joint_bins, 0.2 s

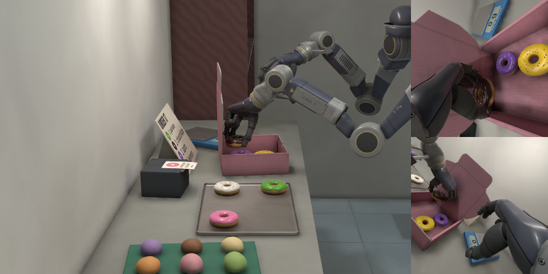R joints 73 45 -54 119 62 -71 -6, 491 -247 210, 42 18 -89, 81 36 46, 80, tips 15 -1 124, 24 94 126, 6 94 125, -10 40 66, -21 39 59. L joints -15 49 -9 70 14 -75 -41, 635 -21 95, 33 17 -93, -51 86 -3, 61, tips 15 -9 124, 24 -86 126, 6 -84 125, -10 -41 59, -21 -41 53. Torso joints 523. Base. Camera 785 1883 618, -3 -97 -26, -100 4 -2

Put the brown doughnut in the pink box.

128 128 128 128 128 128 128 213 128 128 128 128 128 128 128 128 128 128 128 128 128 128 128 127 119 127 120 128 145 125 123 128 128 128 128 128 128 128 128 128 128 128 128 128 128 128 128 128 128 128
